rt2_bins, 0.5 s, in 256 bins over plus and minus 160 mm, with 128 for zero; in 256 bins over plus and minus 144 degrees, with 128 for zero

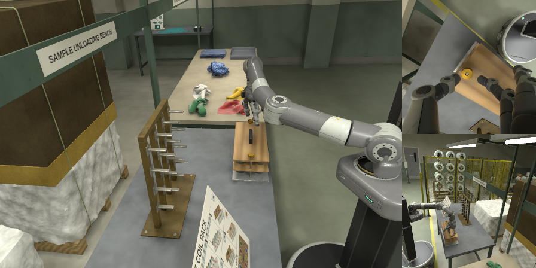R 237 -671 187, 0 1 -100, -16 99 1, 38, tips 0 -31 175, 30 103 173, 0 29 178, -30 100 175. Base. Camera 895 624 902, -23 -84 -50, -95 29 -5

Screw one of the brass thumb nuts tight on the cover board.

0 127 167 154 128 128 172 173 128 128 128 128 137 121 128 128 128 128 139 119 128 128 128
